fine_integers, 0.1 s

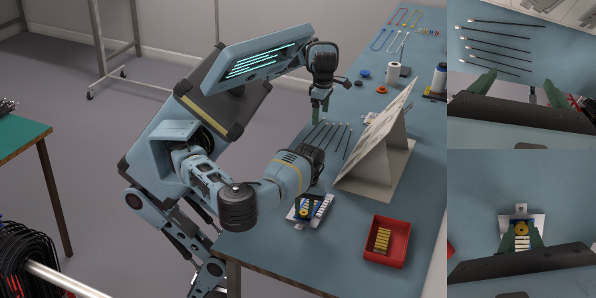R 446 -184 39, -1 0 -100, -100 -9 1, 26. L 394 249 134, 1 0 -100, -12 -99 0, 97. Base. Camera 673 -1390 1091, -31 77 -56, 93 36 -2
44640,-18441,3909,23143,-21210,-92,2638,39436,24944,13401,31322,-1921,172,9718,0,0,0

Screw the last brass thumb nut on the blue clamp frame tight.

44678,-18414,4017,22335,-21965,-94,0,39433,24974,13398,31321,-1925,171,9718,-6,19,1
